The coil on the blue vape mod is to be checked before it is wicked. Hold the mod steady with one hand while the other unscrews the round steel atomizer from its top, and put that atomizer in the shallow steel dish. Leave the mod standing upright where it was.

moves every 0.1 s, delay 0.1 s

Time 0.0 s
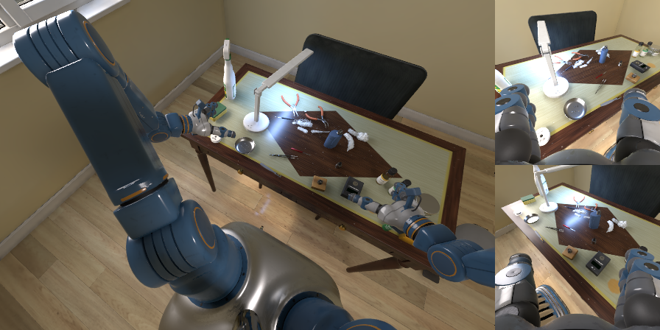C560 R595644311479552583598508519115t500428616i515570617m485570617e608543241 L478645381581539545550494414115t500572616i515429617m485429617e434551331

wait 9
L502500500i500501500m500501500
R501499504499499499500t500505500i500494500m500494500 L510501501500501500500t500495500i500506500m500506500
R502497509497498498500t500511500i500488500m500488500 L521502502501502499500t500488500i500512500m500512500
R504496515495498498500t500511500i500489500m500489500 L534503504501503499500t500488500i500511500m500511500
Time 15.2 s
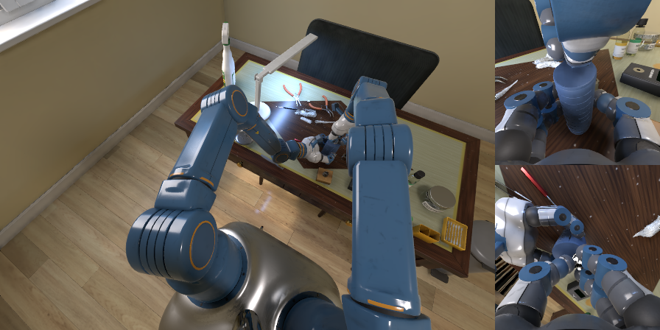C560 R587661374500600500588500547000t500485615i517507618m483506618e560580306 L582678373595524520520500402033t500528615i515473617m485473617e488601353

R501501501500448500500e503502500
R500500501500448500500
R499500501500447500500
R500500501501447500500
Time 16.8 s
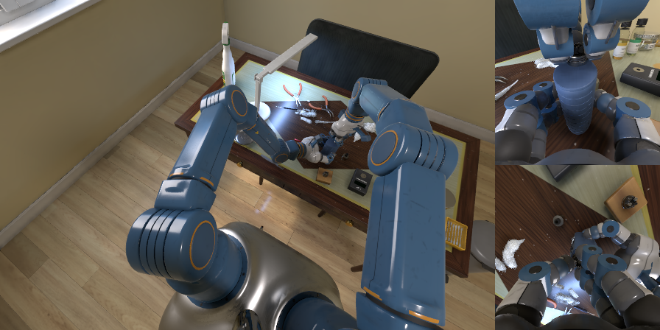C560 R587660374500600500413500451000t500485615i517507618m483507618e571579303 L582678373595524520520500402033t500528615i516473617m485473617e487601353

R498501499500470500500
R499501499499484501500
hold
R499501499500500500500
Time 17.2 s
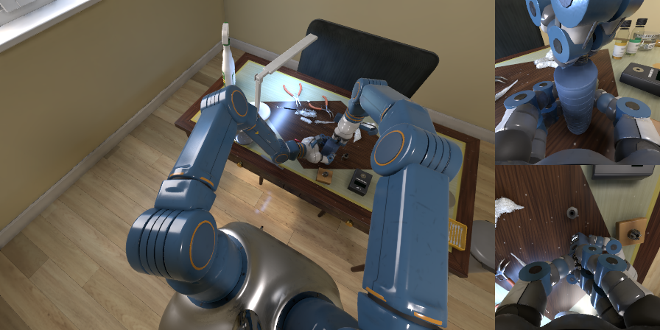C560 R587661374500600500444500417000t500485615i517507618m484507618e573579303 L582678373595524520520500402033t500528615i516473617m485473617e487601353

Li498515494m499517492
hold
Ri498500500
Rt500500499i498504501m501504501
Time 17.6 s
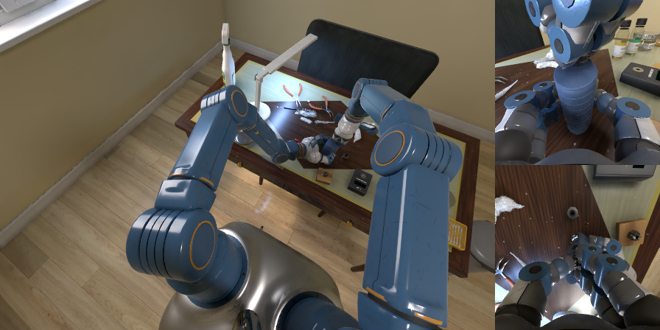C560 R587661374500600501445500417000t500485615i517507618m484507618e573579303 L582678373595524519520500402033t500528615i516474617m485473617e487601353

R499500499t500495500i498511500m501511501
Rt500491501i498515500m501512499
R499499500500502500500t500492501i499515500m501515500
R499499500500513500500t500494501i500510500 L500501500
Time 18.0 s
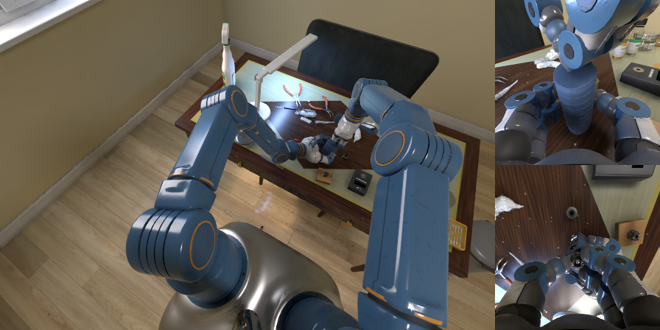C560 R587661374500600500444500417013t500479616i515515618m484514617e573579302 L582678373595524520520500402033t500528615i515473617m485473617e487601353

R500499500500526500500t500497500m500507500
R500500500500539500500t500499500
R500500500500547500500
R500500500500550500500
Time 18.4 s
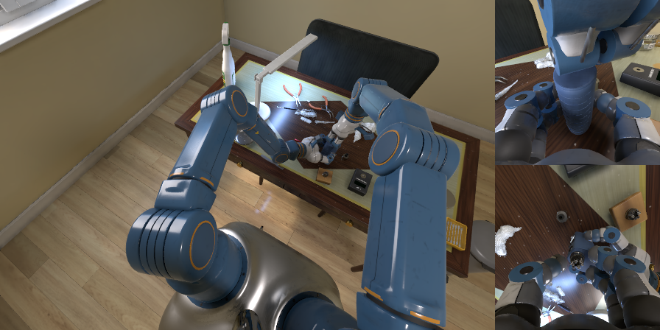C560 R587661374500600500414500449025t500475616i516523618m484522617e571579303 L582678373595524520520500402033t500528615i515473617m485473617e487601353

R500500500500551500500
R500500500500552500500
R500499500500551500500
R500499500500551500500
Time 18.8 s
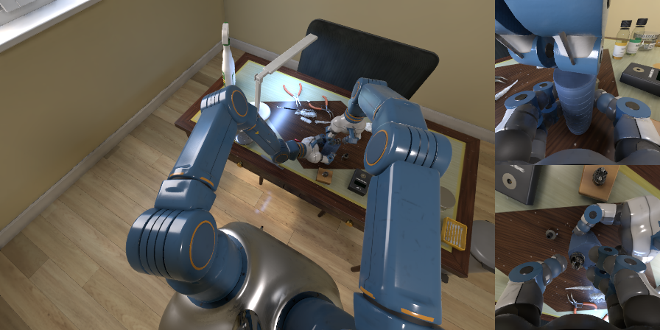C560 R587661374500600500403500524025t500475616i516523618m484523617e569578304 L582678373595524520520500402033t500528615i515473617m485473617e487601353

R500500500500551500500e491501502
R500500500500551500500
R499500500500551500500
R500500500500551500500
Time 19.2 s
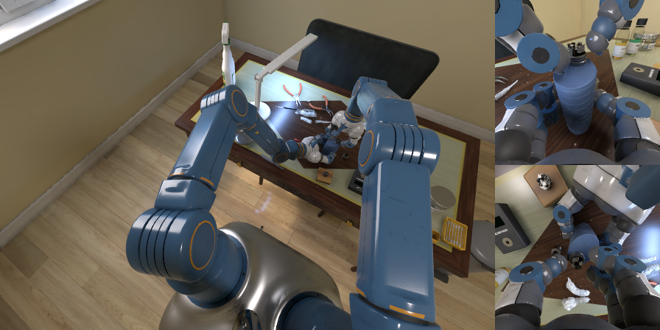C560 R587660374500600500447500585025t500475616i516523618m484523617e565578305 L582678373595524520520500402033t500528615i515473617m485473617e487601353

R500500500500551500500
R500500500500552500500
R500500499500552500500
R500500500500551500500
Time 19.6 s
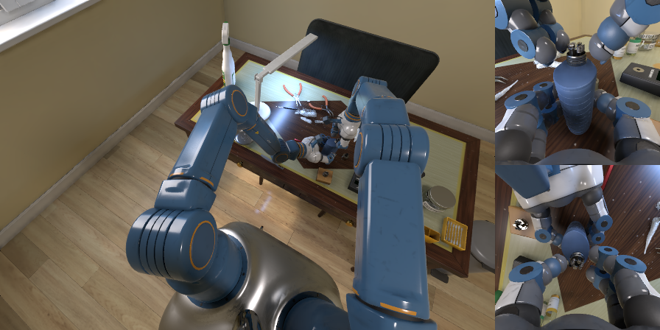C560 R587660374500600500522500597025t500475616i516523618m484523617e563579305 L582678373595524520520500402033t500528615i515473617m485473617e487601353

R500500500500551500500e492503502
R500500500500551500500
R499499500500551500500
R500500499500551500500
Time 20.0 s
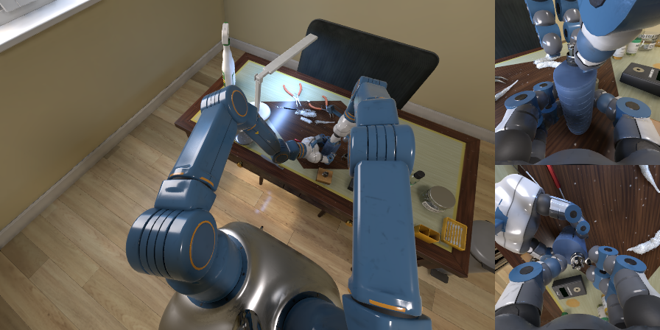C560 R587661374500600499584500554025t500475616i516523618m484523617e560581306 L582678373595524520520500402033t500528615i515473617m485473617e487601353

R501500500500551500500
R500500500500551500500
R500500500500551499500
R500500500500551499500e492503501
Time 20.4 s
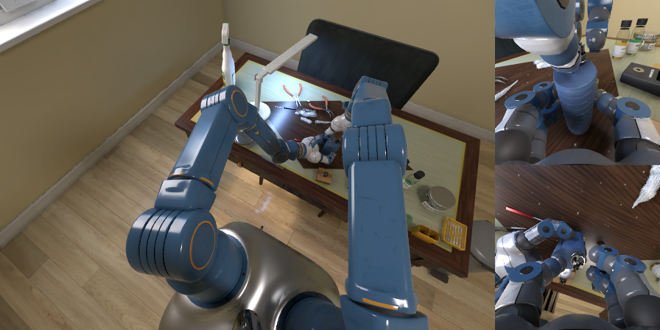C560 R587661374500600500598500480025t500475616i516523618m484523617e558582307 L582678373595524520520500402033t500528615i515473617m485473617e487601353

R500500500500551500500
R500499500500551500500
R500499500500551500500
R500500500500551500500
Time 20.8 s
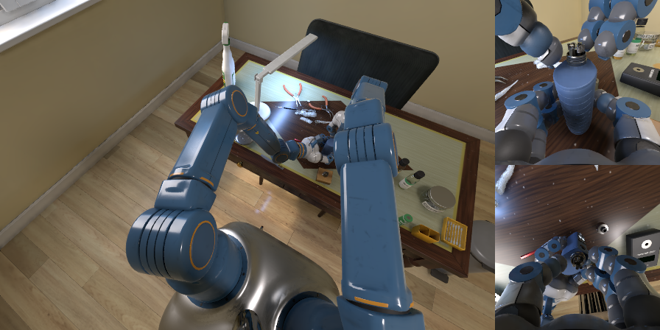C560 R587660374500600500556500417025t500475616i516523618m484523617e555583307 L582678373595524520520500402033t500528615i515473617m485473617e487601353

R500500499500550500500
R500500500500541500500e493504500
R500500500500529500500
R499500500500515500500
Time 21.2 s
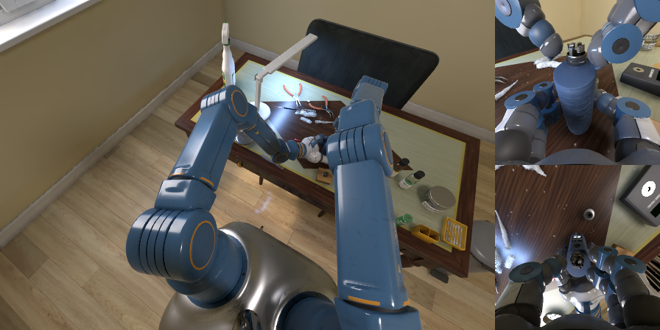C560 R587660374500600500493500400025t500475616i516523618m484523617e553584308 L582678373595524520520500402033t500528615i515473617m485473617e487601353

hold
hold
R501500500500500500500t500503500i500496500m500498500
R500501500t500505500i500494500m500496500
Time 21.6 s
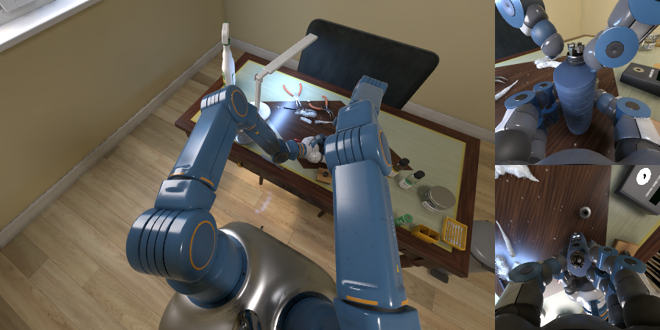C560 R587660374500600500485500401025t500475616i516523618m484523617e553584308 L582678373595524520520500402033t500528615i515473617m485473617e487601353

Rt500505500m500496500
Rt500505500i500494499m500495500
Rt500505500i500494499m500495500
Rt500505500i500493501m500495500
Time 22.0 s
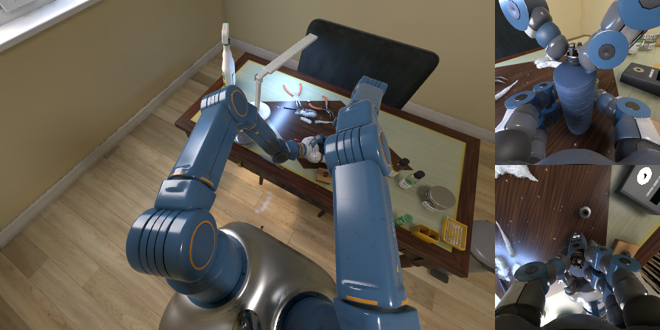C560 R587661374500600500484500401015t500480616i516517618m484519617e553585308 L582678373595524520520500402033t500528615i515473617m485473617e487601353

Rt500500499i500494503m500495500
R501500499500498500500t500499499i500493501m500494502
R501500499500487500500m500493502
R500500500500474500500i500499499m500492501
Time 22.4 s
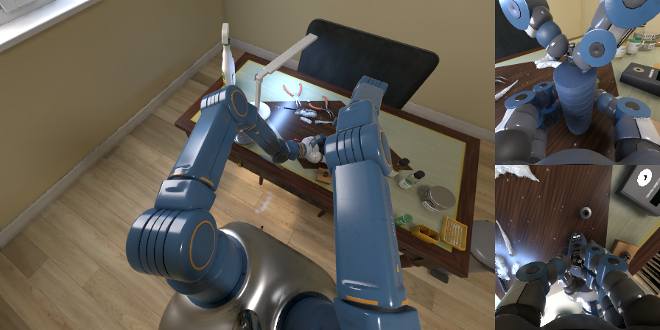C560 R587661374500600500488500401010t500481616i516511620m484514619e553585308 L582678373595524520520500402033t500528615i515473617m485473617e487601353

R499500500500462500500
R500500500500453500500t500501500i499499500m501497499
R500500500500449500500t500503499i499496499m501500499
R500500500500449500500
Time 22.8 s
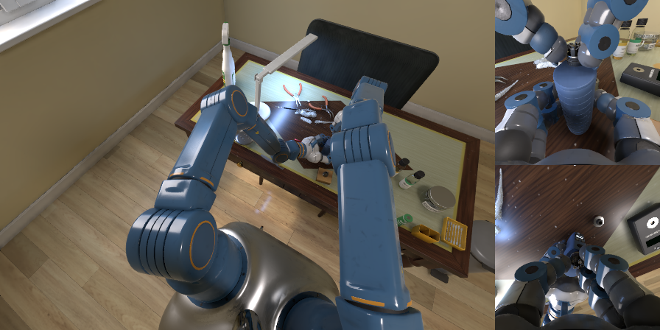C560 R587661374500600500547500412007t500480616i516512620m484509620e555583308 L582678373595524520520500402033t500528615i515473617m485473617e487601353

R500500500500449500500i499495498m501502500
R500500500500449500500i499497499m501499500
R500500500500449500500e503498499
R500499500500449500500
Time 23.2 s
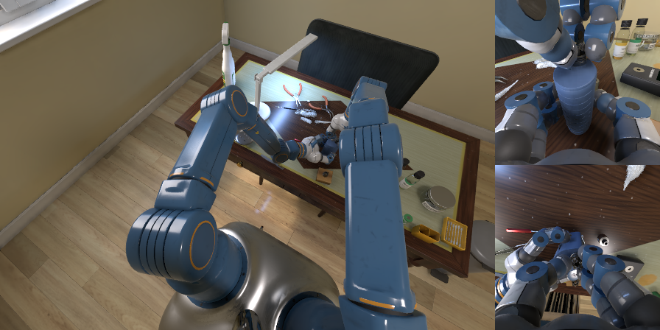C560 R587661374500600499595500470005t500482616i516510620m484509619e557582307 L582678373595524520520500402033t500528615i515473617m485473617e487601353

R500500500500449500500 Lt500483492i499516493
R500500500500448501500i499497499
R499500500500448501500
R499500500500449500500m501500500
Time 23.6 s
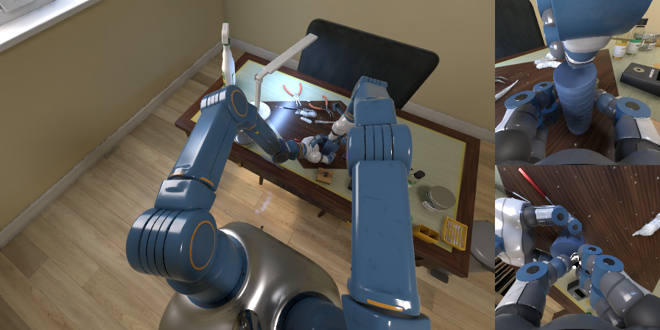C560 R587661374500600500589500545005t500482615i516510620m484508619e559581306 L582678373595524520520500402033t500528615i515473617m485473617e487601353

R500500500500449500500
R500500500500449500500e503499499
R500500500500449500500
R499500500500449500500
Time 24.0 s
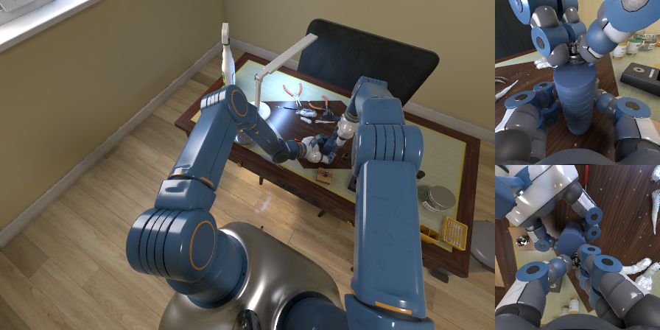C560 R587660374500600500532500595004t500482615i516509620m484508619e561579306 L582678373595524520520500402033t500528615i515473617m485473617e487601353

R500500500500449500500
R500500499500449500500
R500500500500449500500
R500500500500449500500
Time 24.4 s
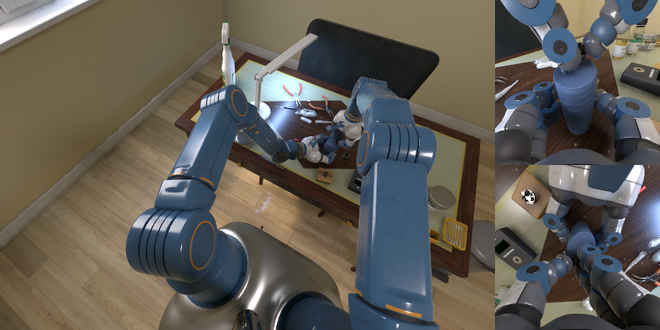C560 R587660374500600500457500590004t500482615i516509620m483508619e564578305 L582678373595524520520500402033t500528615i515473617m485473617e487601353

R500500500500448500500
R500500500500448500500
R500500500500449500500
R499500500500449500500e503500499
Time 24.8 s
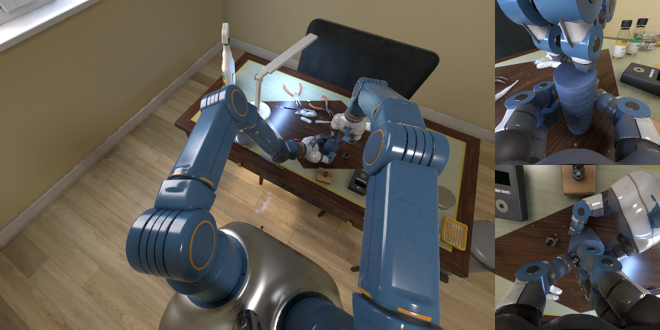C560 R587660374500600501406500534004t500482615i516509620m484508619e568578304 L582678373595524520520500402033t500528615i515473617m485473617e487601353

R500500500500449500500
R499500500500449500500
R500500499500449500500
R500500499500451500500
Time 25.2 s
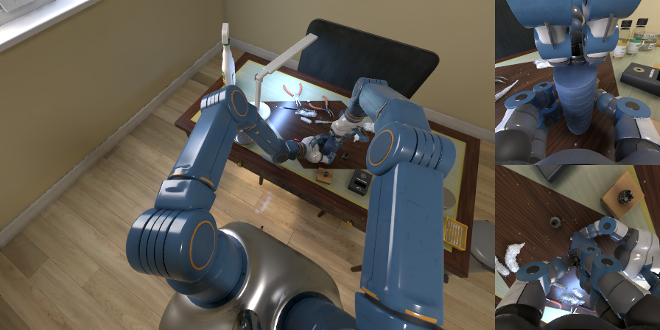C560 R587660374500600500409500459004t500482616i516509620m484508619e570579303 L582678373595524520520500402033t500528615i515473617m485473617e487601353

R500500500500459500500
R500500500500471499500t500502499i498500500m502499500
R500500500500485499500
R499500500500495500500
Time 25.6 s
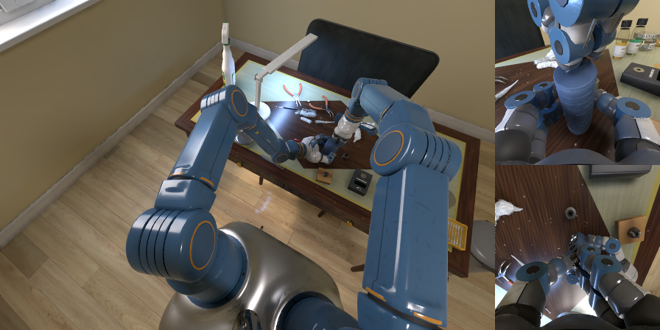C560 R587660374500600500443500418004t500482615i516509620m484508620e572579303 L582678373595524520520500402033t500528615i515473617m485473617e487601353

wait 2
Rt500501500i499499500m501500500
R500499500t500501500i500501500m500501500
Rt500499500i500501499m500502499
R500499500500502500500t500498500i500501497m500500496
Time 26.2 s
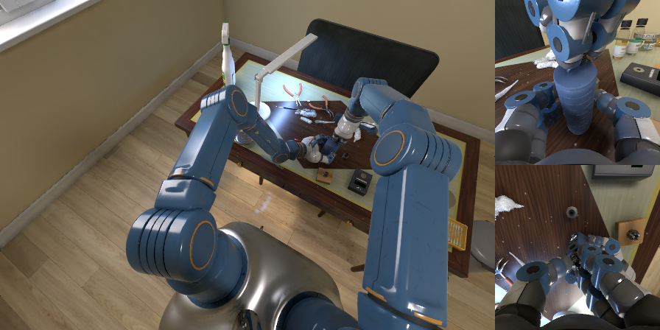C560 R587660374500600500445500417004t500482616i517509620m484507619e573579303 L582678373595524520520500402033t500528615i515473617m485473617e487601353

R500500500500514500500t500497500i500503497m500504498
R500500500500528500500t500497500i500507499m500507499
R500500500500541500500t500493500i499514501m501517500
R500499499500550500500i499513501m501514500
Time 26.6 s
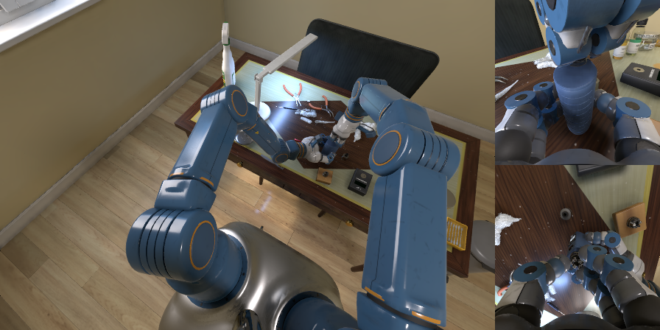C560 R587660374500600500423500436010t500479616i517512617m484510617e572579303 L582678373595524520520500402033t500528615i515473617m485473617e487601353

R500499499500554500500t500497500i499509500m501511501
R500499500500555500500t500501500
R500500500500555500500t500501500
R500500500500555500500e489500503
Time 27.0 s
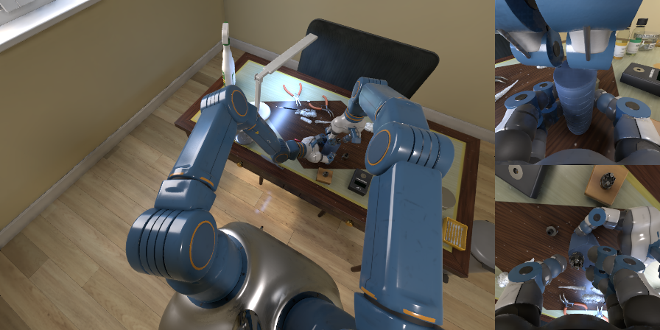C560 R587660374500600500401500512025t500475616i516522617m485522617e569578303 L582678373595524520520500402033t500528615i515473617m485473617e487601353

R500500500500555500500
R500500500500554500500
R500500500500554500500
R500500500500555500500
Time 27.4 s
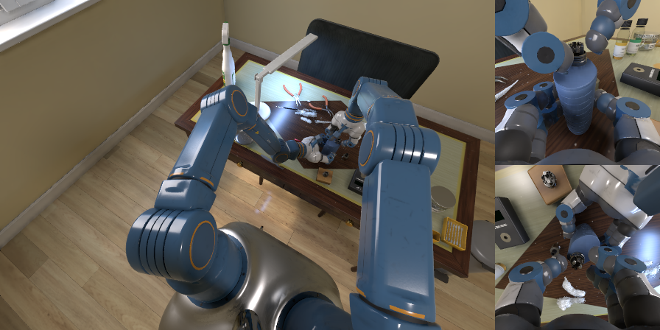C560 R587660374500600500442500581025t500475616i516523617m485523617e565578305 L582678373595524520520500402033t500528615i515473617m485473617e487601353

R500499500500555500500
R500500499500555500500
R500500499500555500500
R500500500500554500500
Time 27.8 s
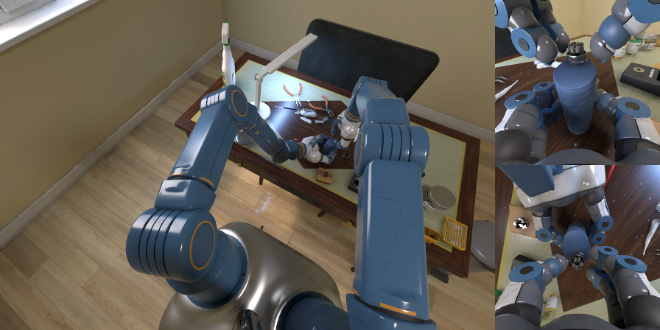C560 R587660374500600500521500598025t500475616i516523617m485523617e563579305 L582678373595524520520500402033t500528615i515473617m485473617e487601353

R500500500500554500500
R500500500500555500500
R500500500500555500500e491504502
R500500500500555500500
